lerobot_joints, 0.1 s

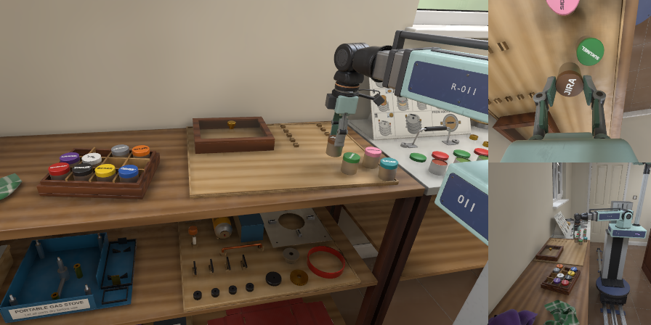R joints 78 88 22 23 0 -88 -64, 155 -494 98, 0 0 -100, 24 97 0, 45. Torso joints 675. Base. Camera 641 278 487, -23 -84 -49, -97 24 4
{"j1.pos": 77.9, "j2.pos": 87.8, "j3.pos": 22.2, "j4.pos": 22.8, "j5.pos": -0.1, "j6.pos": -87.7, "j7.pos": -64.2, "grip.pos": 47, "t1.pos": 675.3, "forward.pos": 0.0, "left.pos": 0.0, "turn_left.pos": 0.0}

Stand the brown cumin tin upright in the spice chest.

{"j1.pos": 77.9, "j2.pos": 92.2, "j3.pos": 22.4, "j4.pos": 23.0, "j5.pos": -0.1, "j6.pos": -92.2, "j7.pos": -64.2, "grip.pos": 37, "t1.pos": 675.2, "forward.pos": 0.0, "left.pos": 0.0, "turn_left.pos": 0.0}
